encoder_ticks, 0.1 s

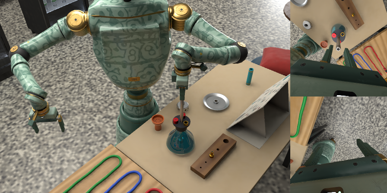R joints 51 68 -59 105 104 -101 64, 415 -390 213, 0 0 -100, 0 -100 0, 110. L joints 70 50 -58 126 139 -142 -153, 375 219 352, 0 1 -100, 99 -16 0, 35. Torso joints 388. Base. Camera 1341 94 1213, -75 -3 -67, 1 100 -6
2625,2823,1379,3238,3229,900,2779,110,2840,2614,1393,3478,3633,432,304,35,388,0,0,2048

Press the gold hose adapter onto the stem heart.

2625,2822,1379,3238,3230,899,2780,110,2907,2642,1347,3436,3655,439,394,35,388,0,0,2048
